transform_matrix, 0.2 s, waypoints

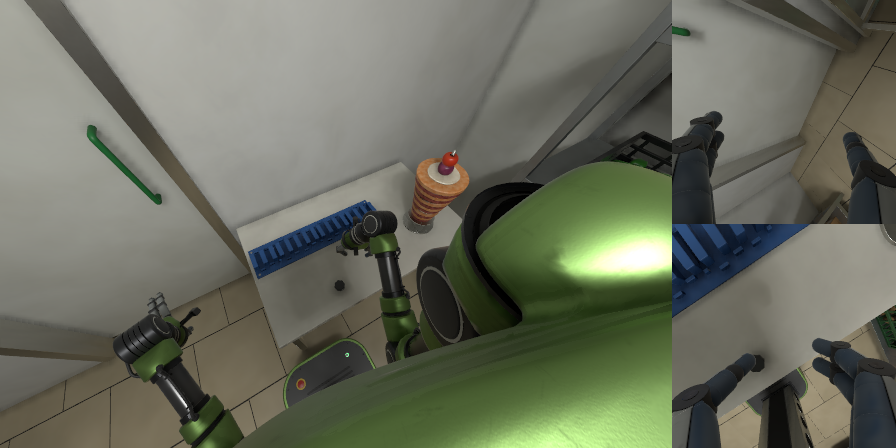R 390 -279 184, 7 -16 -99, -45 -88 11, 62, tips 0 -40 145, 12 39 147, -12 39 146. L 478 335 182, 74 22 -64, -61 -18 -77, 126, tips 0 75 145, 12 -74 147, -12 -74 147. Base. Head -29 56. Camera 95 -34 922, 49 -27 -83, -48 -88 0
right matrix: 0.889 -0.453 0.065 0.390 -0.439 -0.885 -0.158 -0.279 0.129 0.112 -0.985 0.184; gripper: 0.062; thumb: 0.000 -0.040 0.145; index: 0.012 0.039 0.147; middle: -0.012 0.039 0.146
left matrix: 0.279 -0.611 0.741 0.478 -0.960 -0.176 0.217 0.335 -0.002 -0.772 -0.636 0.182; gripper: 0.126; thumb: 0.000 0.075 0.145; index: 0.012 -0.074 0.147; middle: -0.012 -0.074 0.147
base: 0.000 0.000 0.000
head: -0.499 0.971

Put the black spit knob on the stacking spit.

right matrix: 0.960 -0.279 0.033 0.372 -0.276 -0.959 -0.061 -0.228 0.048 0.050 -0.998 0.137
left matrix: 0.279 -0.611 0.741 0.478 -0.960 -0.175 0.217 0.335 -0.003 -0.772 -0.635 0.182
